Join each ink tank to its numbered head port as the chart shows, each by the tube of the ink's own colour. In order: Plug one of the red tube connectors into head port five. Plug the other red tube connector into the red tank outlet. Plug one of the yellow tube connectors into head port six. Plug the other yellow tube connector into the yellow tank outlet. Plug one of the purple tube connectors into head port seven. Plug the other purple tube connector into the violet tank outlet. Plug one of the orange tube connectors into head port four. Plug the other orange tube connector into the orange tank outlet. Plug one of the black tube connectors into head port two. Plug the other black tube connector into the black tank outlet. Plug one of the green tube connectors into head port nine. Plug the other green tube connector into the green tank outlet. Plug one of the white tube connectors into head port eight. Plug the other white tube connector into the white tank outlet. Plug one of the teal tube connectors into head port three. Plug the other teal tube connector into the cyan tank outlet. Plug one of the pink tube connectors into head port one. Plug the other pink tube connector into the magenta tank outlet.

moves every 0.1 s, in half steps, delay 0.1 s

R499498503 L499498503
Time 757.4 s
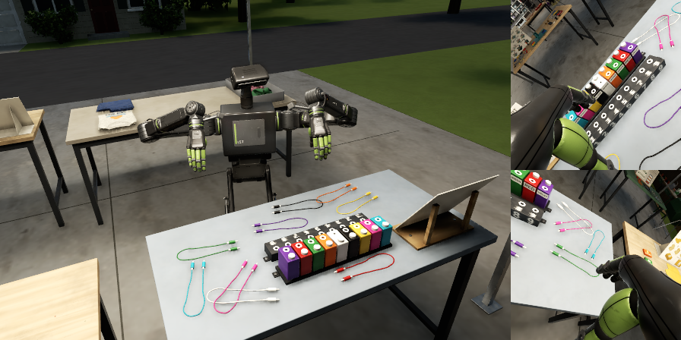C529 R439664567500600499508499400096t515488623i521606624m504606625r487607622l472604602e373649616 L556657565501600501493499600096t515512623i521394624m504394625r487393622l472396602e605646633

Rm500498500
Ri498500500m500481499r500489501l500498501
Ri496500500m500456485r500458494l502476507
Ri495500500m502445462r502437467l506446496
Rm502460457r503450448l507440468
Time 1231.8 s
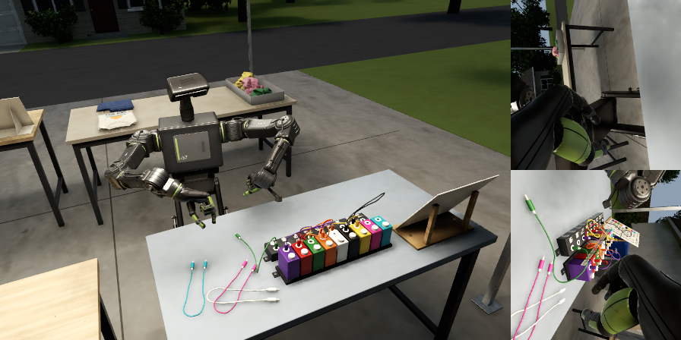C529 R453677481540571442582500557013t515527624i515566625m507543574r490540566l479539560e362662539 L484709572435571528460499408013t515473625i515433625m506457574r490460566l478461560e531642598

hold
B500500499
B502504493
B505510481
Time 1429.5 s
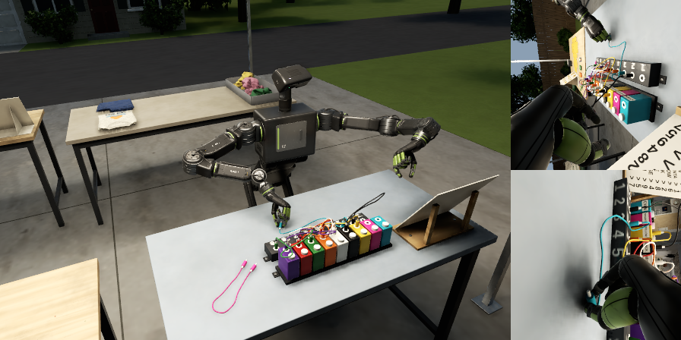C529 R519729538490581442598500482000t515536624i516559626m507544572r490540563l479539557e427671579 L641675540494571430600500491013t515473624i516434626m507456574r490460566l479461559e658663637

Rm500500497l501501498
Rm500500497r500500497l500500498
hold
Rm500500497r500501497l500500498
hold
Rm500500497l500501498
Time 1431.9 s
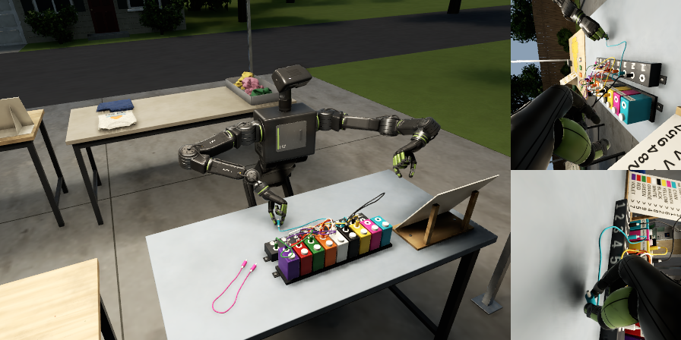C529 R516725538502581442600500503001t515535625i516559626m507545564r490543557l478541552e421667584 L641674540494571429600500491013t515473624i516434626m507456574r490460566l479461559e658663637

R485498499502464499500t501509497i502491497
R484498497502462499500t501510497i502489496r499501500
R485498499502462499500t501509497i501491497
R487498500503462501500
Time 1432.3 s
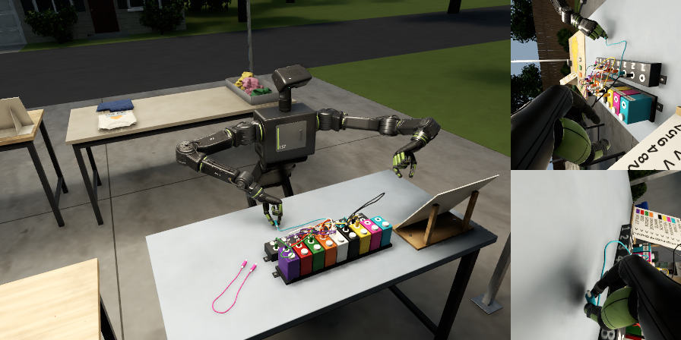C529 R514725538517582446595500530001t515536624i516559626m507545564r490542557l478541552e419664587 L641675540494571430600500491013t515473624i516434626m507456574r490460566l479461559e658663637

R488498502501462502500t501511497i501489497l500501499
R488498502500462500500t501509498i501491498r500500499e507500489
R487498500502464499500t501508498e510496486
R489496498503464501500i502490497
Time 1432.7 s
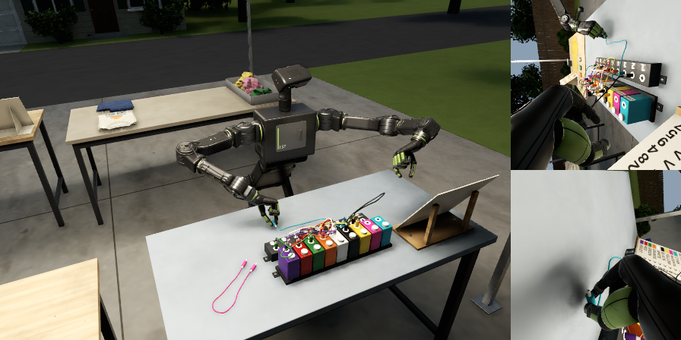C529 R511725538531583453583501556001t515536624i516559626m507545564r490543557l478542551e419664587 L641675540494571430600500491013t515473624i516434626m507456574r490460566l479461559e658663637

R487498499501462502500i502491497r500500501l501499501
R487498500501462502500
R487498500503464501500
R487498499503464501500
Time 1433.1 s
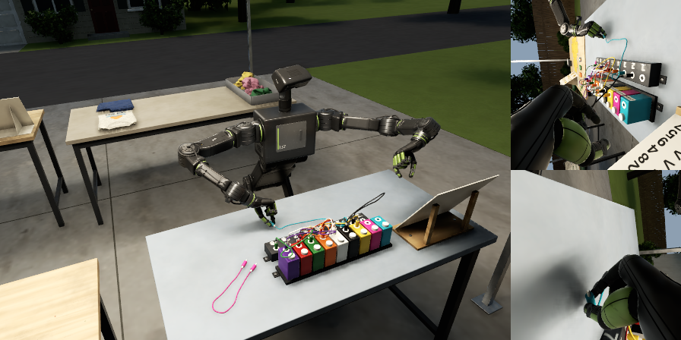C529 R509724538542583464564501576001t516536624i516559626m507545564r490543557l478541552e423665583 L641675540494571430600500491013t515473624i516434626m507456574r490460566l479461559e658663637

R489496498500464500500
R489498500501464502500t501509497i501491497
R489498498501464502500t501508497
R489498498501464502500m500500501
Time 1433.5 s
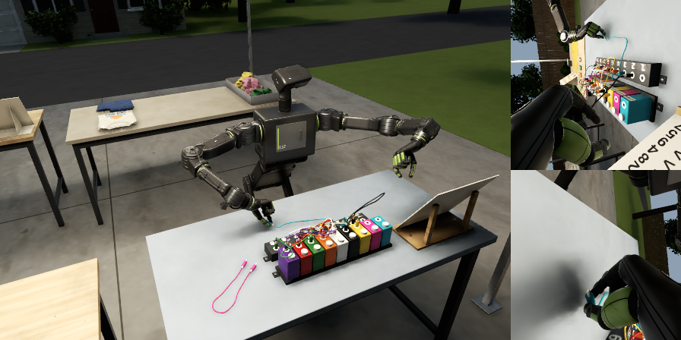C529 R507724538550584478541500591001t516536624i516559626m507545564r490543557l479541552e427666578 L641674540494571430600500491013t515473624i516434626m507456574r490460566l479461559e658663637

R489498498501464502500t501508498e534494470
R489498498501464502500t501509498
R489496498501464502500t501508498
R489498500501464502500
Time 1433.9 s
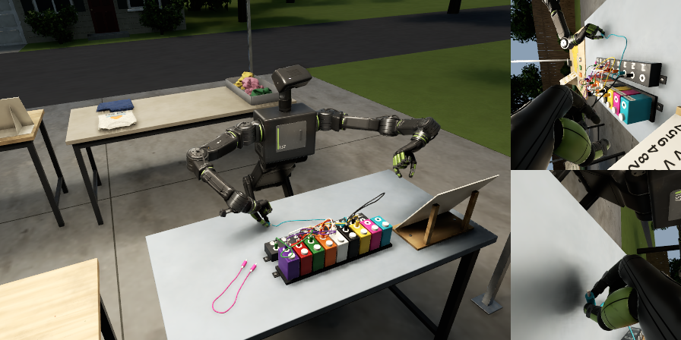C529 R504724538553584494511500599001t516535624i516558626m507545564r490543557l479541552e436665571 L641675540494571430600500491013t515473624i516434626m507456574r490460566l479461559e658663638

R489498500499464503500
R489498498499464503500
R490498497499464503500
R491500499501466502500t500509497
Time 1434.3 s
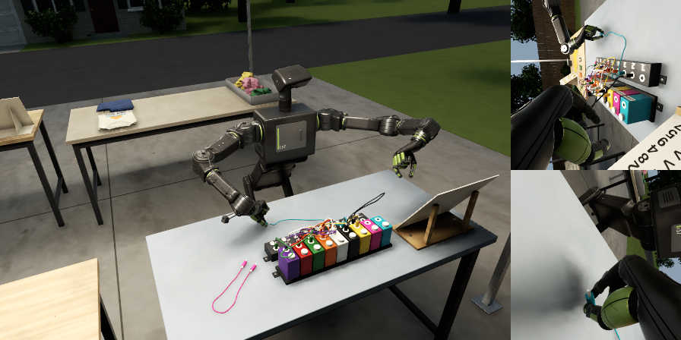C529 R502724538552585507487500599001t516535624i516558626m507545564r490543557l479541552e441666567 L641675540494571430600500491013t515473624i516434626m507456574r490460566l479461559e658663638

R494504500501472502500i501492497
R496514501499484503500e523498487
R496522501498494501500t500508498
R498514501
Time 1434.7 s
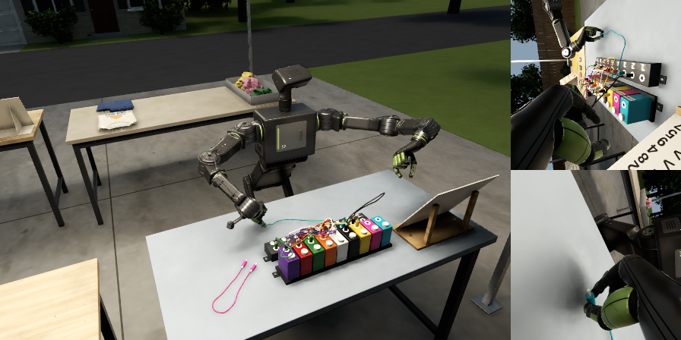C529 R500726538549586517467500595001t516536624i516559626m507545565r490543557l479541552e446666564 L641675540494571430600500491013t515473624i516434626m507456574r490460566l479461559e659662638

hold
hold
R499500503501500502500t502508497i501491497
Rt502509497i501490497m500500499r500500499l500501499
